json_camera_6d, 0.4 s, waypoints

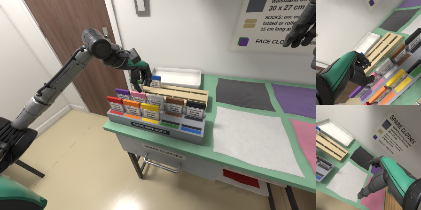R 285 -108 247, 7 75 66, 33 -64 69, 96, tips 15 -12 123, 21 106 124, 4 106 125, -13 107 122, -28 104 102. L -56 -74 496, 12 71 69, -56 62 -54, 31, tips 15 -24 124, 21 -70 125, 4 -70 125, -13 -70 121, -28 -72 109. Base. Head 20 30. Camera 1231, -7 -75 -66
{"right": {"position": [0.285, -0.108, 0.247], "rotation": [-0.940, -0.170, 0.296, 0.334, -0.638, 0.693], "gripper": 0.096, "thumb": [0.015, -0.012, 0.123], "index": [0.021, 0.106, 0.124], "middle": [0.004, 0.106, 0.125], "ring": [-0.013, 0.107, 0.122], "little": [-0.028, 0.104, 0.102]}, "left": {"position": [-0.056, -0.074, 0.496], "rotation": [0.819, 0.321, -0.476, -0.561, 0.624, -0.545], "gripper": 0.031, "thumb": [0.015, -0.024, 0.124], "index": [0.021, -0.070, 0.125], "middle": [0.004, -0.070, 0.125], "ring": [-0.013, -0.070, 0.121], "little": [-0.028, -0.072, 0.109]}, "base": [0.000, 0.000, 0.000], "head": [0.349, 0.523]}

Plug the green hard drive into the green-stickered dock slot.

{"right": {"position": [0.285, -0.108, 0.247], "rotation": [-0.940, -0.171, 0.296, 0.334, -0.638, 0.693], "gripper": 0.096, "thumb": [0.015, -0.012, 0.123], "index": [0.021, 0.106, 0.124], "middle": [0.004, 0.106, 0.125], "ring": [-0.013, 0.107, 0.122], "little": [-0.028, 0.104, 0.102]}, "left": {"position": [-0.110, -0.156, 0.614], "rotation": [0.858, 0.299, -0.417, -0.503, 0.652, -0.567], "gripper": 0.032, "thumb": [0.016, -0.023, 0.124], "index": [0.022, -0.070, 0.125], "middle": [0.004, -0.069, 0.125], "ring": [-0.013, -0.070, 0.121], "little": [-0.028, -0.072, 0.109]}, "base": [0.000, 0.000, 0.000], "head": [0.349, 0.523]}
